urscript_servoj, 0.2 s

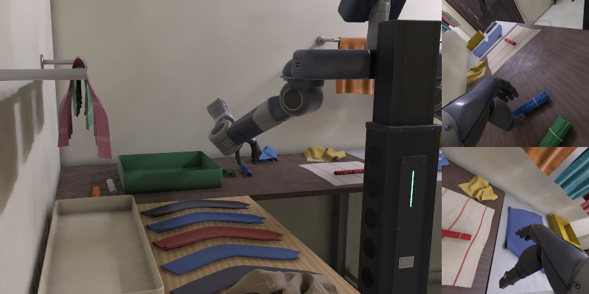R joints 92 62 -60 135 58 -104 40, 346 -343 173, 0 0 -100, 95 -32 0, 96, tips 15 -12 123, 21 106 124, 4 106 125, -13 107 122, -28 104 102. L joints 38 63 -55 56 86 -99 -85, 538 228 47, -1 0 -100, 13 99 0, 42, tips 15 -19 124, 21 -75 125, 4 -76 125, -13 -76 122, -28 -78 109. Torso joints 476. Base. Camera -1259 812 468, 95 -25 -19, -26 -97 0
servoj([1.5980, 1.0817, -1.0443, 2.3571, 1.0194, -1.8171, 0.6958]) # right
rq_move(0) # right
set_thumb([0.015, -0.012, 0.123]) # right
set_index([0.021, 0.106, 0.124]) # right
set_middle([0.004, 0.106, 0.125]) # right
set_ring([-0.013, 0.107, 0.122]) # right
set_little([-0.028, 0.104, 0.102]) # right
servoj([0.6580, 1.1034, -0.9647, 0.9759, 1.4939, -1.7279, -1.4806]) # left
rq_move(144) # left
set_thumb([0.015, -0.019, 0.124]) # left
set_index([0.021, -0.075, 0.125]) # left
set_middle([0.004, -0.076, 0.125]) # left
set_ring([-0.013, -0.076, 0.122]) # left
set_little([-0.028, -0.078, 0.109]) # left
set_torso([0.476])
set_base([0.000, 0.000, 0.0000])

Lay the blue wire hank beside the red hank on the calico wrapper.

servoj([0.6489, 1.0815, -0.9703, 0.9436, 1.4750, -1.7028, -1.5171]) # left
rq_move(155) # left
set_thumb([0.015, -0.018, 0.124]) # left
set_index([0.021, -0.076, 0.125]) # left
set_middle([0.004, -0.075, 0.125]) # left
